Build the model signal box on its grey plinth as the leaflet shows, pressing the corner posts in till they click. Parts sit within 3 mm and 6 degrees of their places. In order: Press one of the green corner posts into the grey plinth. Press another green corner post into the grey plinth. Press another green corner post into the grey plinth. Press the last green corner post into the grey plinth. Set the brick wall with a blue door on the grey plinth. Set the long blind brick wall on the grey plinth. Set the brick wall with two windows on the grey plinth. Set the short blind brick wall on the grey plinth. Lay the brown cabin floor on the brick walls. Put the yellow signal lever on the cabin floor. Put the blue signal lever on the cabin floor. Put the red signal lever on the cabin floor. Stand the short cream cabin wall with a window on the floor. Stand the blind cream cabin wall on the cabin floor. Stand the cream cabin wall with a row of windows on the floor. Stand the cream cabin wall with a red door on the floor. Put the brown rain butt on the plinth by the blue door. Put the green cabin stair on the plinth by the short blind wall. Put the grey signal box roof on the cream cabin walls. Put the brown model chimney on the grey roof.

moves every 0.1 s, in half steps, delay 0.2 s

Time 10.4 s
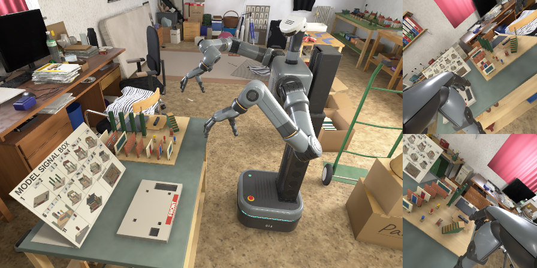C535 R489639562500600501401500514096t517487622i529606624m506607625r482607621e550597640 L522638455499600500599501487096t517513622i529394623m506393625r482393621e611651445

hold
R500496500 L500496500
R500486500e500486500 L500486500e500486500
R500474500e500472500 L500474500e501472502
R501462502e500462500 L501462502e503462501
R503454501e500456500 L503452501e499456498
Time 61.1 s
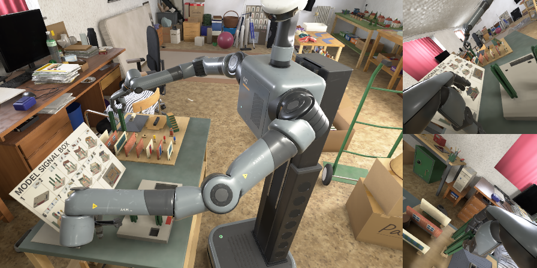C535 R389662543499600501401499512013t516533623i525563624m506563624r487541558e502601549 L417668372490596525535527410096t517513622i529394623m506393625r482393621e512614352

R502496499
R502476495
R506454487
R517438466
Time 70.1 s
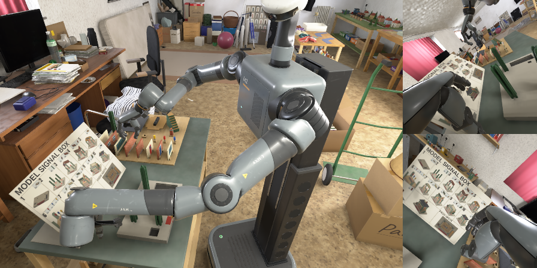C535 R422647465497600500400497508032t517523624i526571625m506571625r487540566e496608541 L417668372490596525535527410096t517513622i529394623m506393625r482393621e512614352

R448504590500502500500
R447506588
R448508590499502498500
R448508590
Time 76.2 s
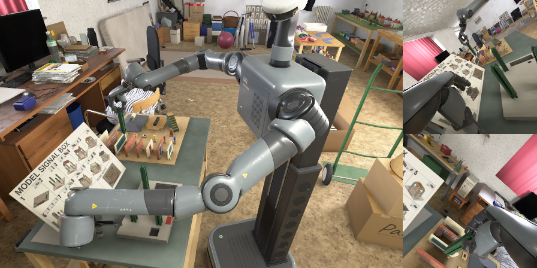C535 R403644508498600501401498510013t517531623i525562625m506560625r487542557e506593553 L417668372490596525535527410096t517513622i529394623m506393625r482393621e512614352

R564506419500498500500
R564508419
R563510417499498498500
R565514416499498498500e488526485
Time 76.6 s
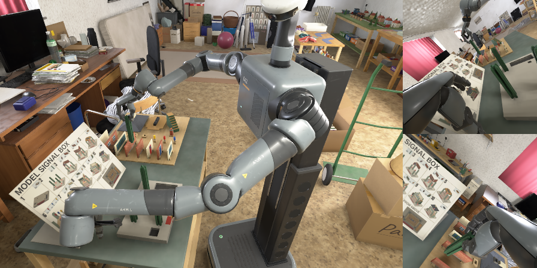C535 R417645490497600501400497510013t517531623i525562625m506560625r487542557e507596553 L417668372490596525535527410096t517513622i529394623m506393625r482393621e512614352

R564514419
R564514419500498500500
R564516419
R564516419
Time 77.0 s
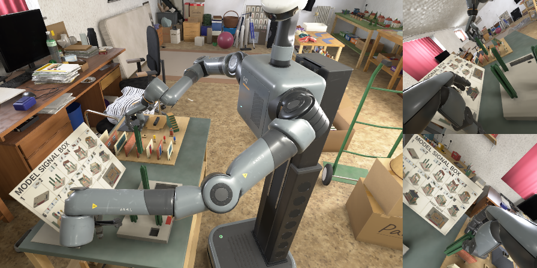C535 R432649472498600501400497508013t517531623i525562625m506560625r487542557e504604549 L417668372490596525535527410096t517513622i529394623m506393625r482393621e512613352

R564518419500498500500
R564520419e474542452
R562520419499498498500
R562522419499498498500
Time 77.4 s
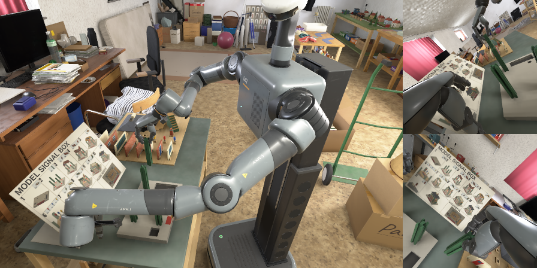C535 R446653454497600501400497507013t517531623i525562625m506560625r487542557e499614539 L417668372490596525535527410096t517513622i529394623m506393625r482393621e512614352

R564522419
R563524421500498500500
R558526427
R545524443e491524448
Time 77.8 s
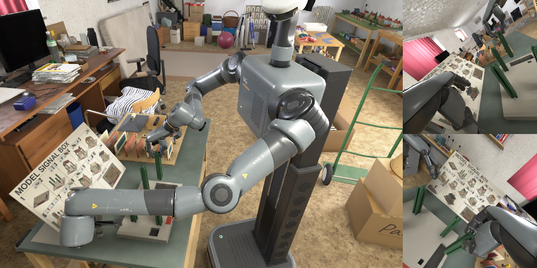C535 R460658436497600500400497506013t517531623i525562625m506560625r487542557e495624524 L417668372490596525535527410096t517513622i529394623m506393625r482393621e512614352

R531520463
R515512482
R505504496
hold
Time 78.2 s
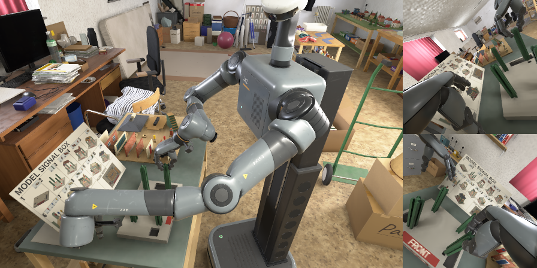C535 R467662427497600501400497506013t517531623i525562625m506560625r487542557e494629515 L417668371490596525535527410096t517513622i529394623m506393625r482393621e512614352

hold
R500502500500498500500
R500506500
R500508500500498500500
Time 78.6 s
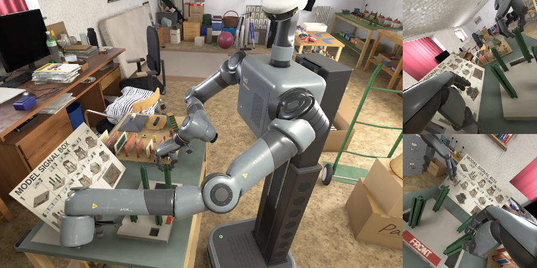C535 R467662427498600500400497505013t517531623i525562625m506560625r487542557e494629516 L417668372490596525535527410096t517513622i529394623m506393625r482393621e512614352

R500510500
R500514500
R500514500
R500508500
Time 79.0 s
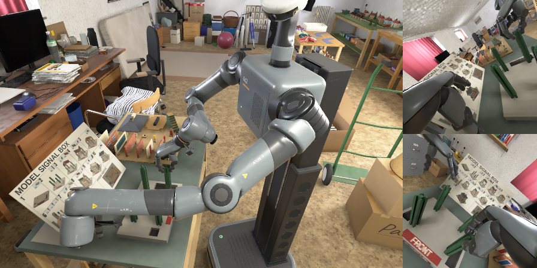C535 R467665427497600500400497505013t517531623i525562625m506560625r487542557e495629516 L417668372490596525535527410096t517513622i529394623m506393625r482393621e512614352

hold
hold
R502508499
R502518499
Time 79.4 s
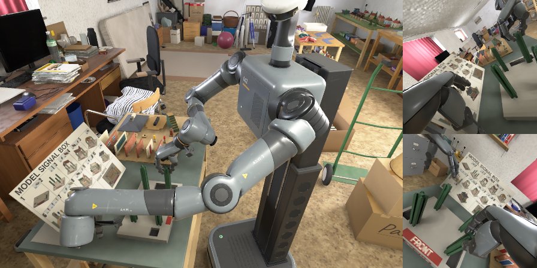C535 R467666427498600500400497504013t517531623i525562625m506560625r487542557e495629516 L417668372490596525535527410096t517513622i529394623m506393625r482393621e512614352

R500520500
R501524502500500500500t505531487i499482493m500485493r500501499
R500526504
hold
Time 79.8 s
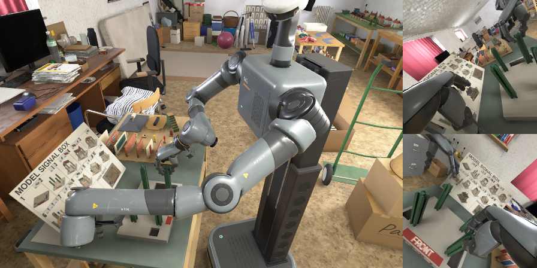C535 R467667427496600500400496504013t517532623i525562625m506560625r486542557e495630516 L417667372490596525535527410096t517513622i529394623m506393625r482393621e512614352

hold
R500514500
R501508502
R500500500
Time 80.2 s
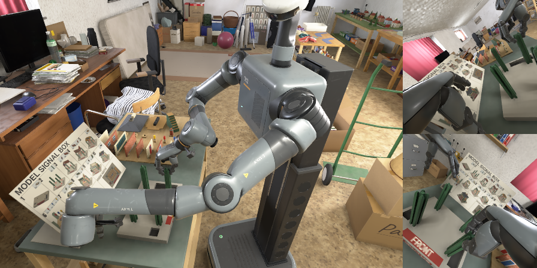C535 R467667427496600500400496504013t517532623i525562625m506560625r486543556e496630517 L417668372490596525535527410096t517513622i529394623m506393625r482393621e512614352

R500494500
R500494500
hold
Rt503531487i499483494m500484492
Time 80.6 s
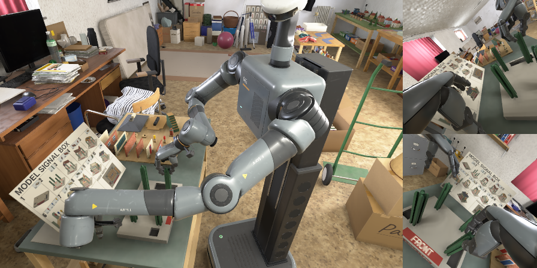C535 R467667427497600500400497504013t517531623i525562625m506560625r486543556e495630516 L417668372490596525535527410096t517513622i529394623m506393625r482393621e512614352

hold
Rt502524491i499487495m500488494
Rt501508498i500496499m500496499
Rt500499500i500501500m500501500
Rt500499500i500501500m500501500
Rt500499500i500502500m500502500
Rt500499500i500502500m500502500
Rt500496499i500505499m500506499r500499502
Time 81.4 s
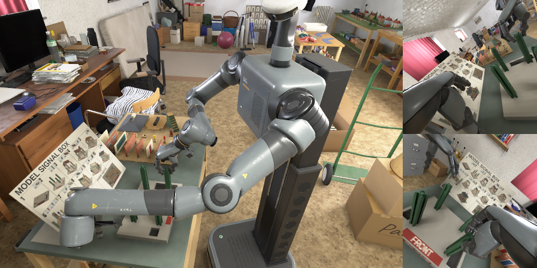C535 R467666427497600500400497504018t517528624i525564625m506562625r486543556e495630516 L417668372490596525535527410096t517513622i529394623m506393625r482393621e512614352

Rt500494499i500505499m500506499r500499505
Rt500497500r500499505
Rr500499505
Rr500499505
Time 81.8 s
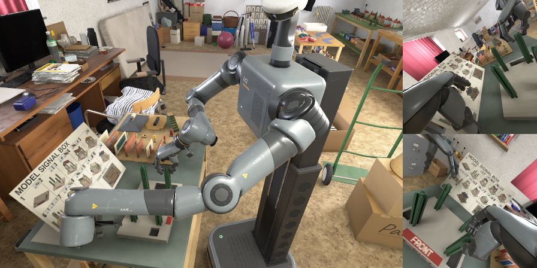C535 R467666427497600500400497504028t517524623i525568624m506568624r487542559e495630516 L417668372490596525535527410096t517513622i529394623m506393625r482393621e512614352

Rr500499504
Rr500499503
hold
hold
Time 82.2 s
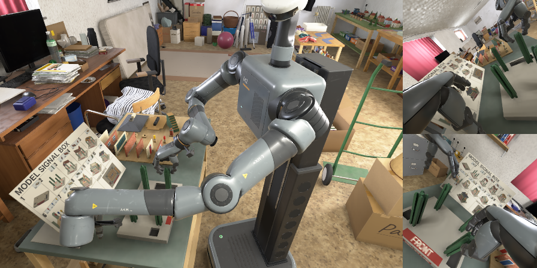C535 R467666427497600500400497504029t517524624i526569624m506569624r487540566e495630516 L417668372490596525535527410096t517513622i529394623m506393625r482393621e512614352

R500476500t500504500i500496500m500496500r500500501e489490500
R501454502
R498452507t500501500i500501500m500499500
R495462517t501508498i500498499m500497499r500500499
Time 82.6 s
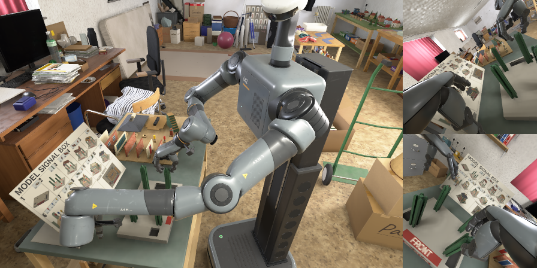C535 R467661428497600500400497504023t517527624i525567624m506566624r487540567e494628516 L417668372490596525535527410096t517513622i529394623m506393625r482393621e512614352

R488482543t500501500i500498500m500499500r500500499
R480502572500502500500t500505499m500497499
R474514591t501511497i500495499m500495498r500500497e533466590
R472524598500504500500t500498501i500500501m500501501r500500501e539456594
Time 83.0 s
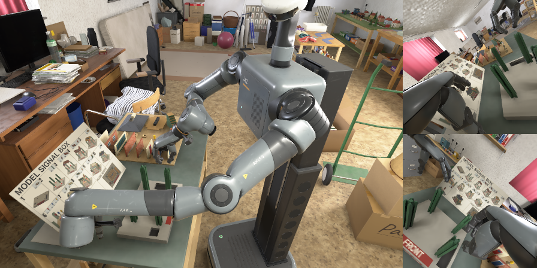C535 R464657436497600500400497505018t517530623i525565624m506564624r487540566e496625525 L417668371490596525535527410096t517513622i529394623m506393625r482393621e512614352

R472530598e547452587
R473534595501504497500i500502501e551450579
R475536594501504497500m500501500e549446569
R473538595500504500500e548444561
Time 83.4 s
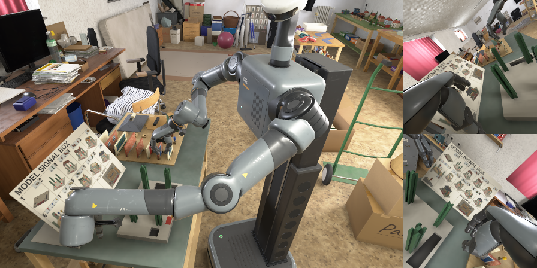C535 R458663458498600500400498507019t517530624i525565625m506565625r487540567e506615544 L417668372490596525535527410096t517513622i529394623m506393625r482393621e512614352

R473538595500504500500e545442552
R473540593500504500500e536444540
R474544591500504500500
R476544586500504500500
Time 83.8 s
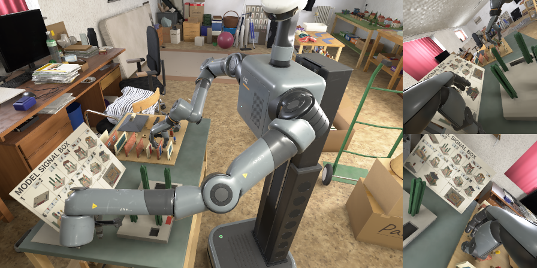C535 R452672479499600500401499510020t517529624i525565625m506565625r487540567e515602556 L417668372490596525535527410096t517513622i529394623m506393625r482393621e512614352

R482536566
R488528543
R495516521
hold
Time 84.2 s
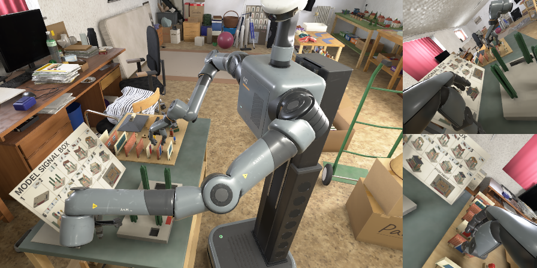C535 R448680493499600500401499512020t517529624i525565625m506565625r487540567e520597560 L417668372490596525535527410096t517513622i529394623m506393625r482393621e512614352

R500500500
hold
R500502500
R498514501
R498526501
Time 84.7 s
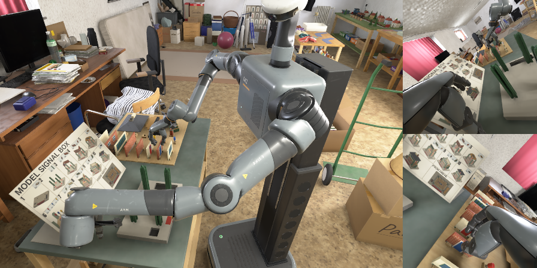C535 R448681494499600500401499512020t517529624i525565625m506565625r487540567e520597560 L417668372490596525535527410096t517513622i529394623m506393625r482393621e512614352

R499528498
R500526500
R500516500
hold
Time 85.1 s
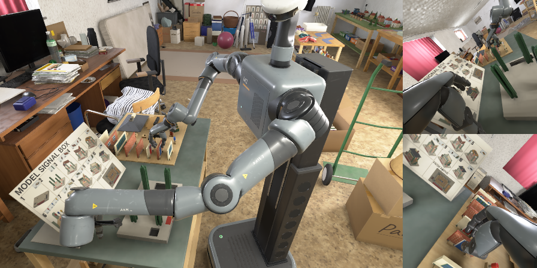C535 R447686494499600500401499512020t517529624i525565625m506565625r487540567e520601558 L417668372490596525535527410096t517513622i529394623m506393625r482393621e512614352

hold
Rt500504500i500496500m500497500
Rt500507500i499494500m500495500
Ri499494500m500495500
Rt500506500i499494500m500495500
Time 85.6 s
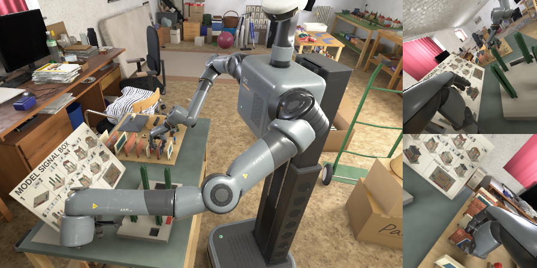C535 R447687494499600500401499512016t517530624i525563625m506563625r487540567e520602558 L417668372490596525535527410096t517513622i529394623m506393625r482393621e512614352

Rt500506500i499494500m500495500
Rt500506500i499493500m500495500
R500498500t500501499i500498499m500495500
R500492500t500504498i500496498m500499499
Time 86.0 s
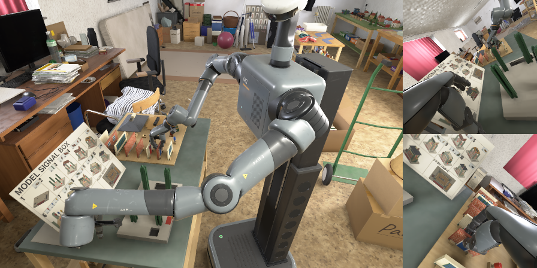C535 R447687494499600500401499512003t517537624i524556626m506557625r487540567e520602558 L417668372490596525535527410096t517513622i529394623m506393625r482393621e512614352

R500484500t501509497i500495498m500498498r500500498
R500480500t501513496i499494498m500498498r500500497
R500482500t501511497r500500497
Rm500496498r500500497
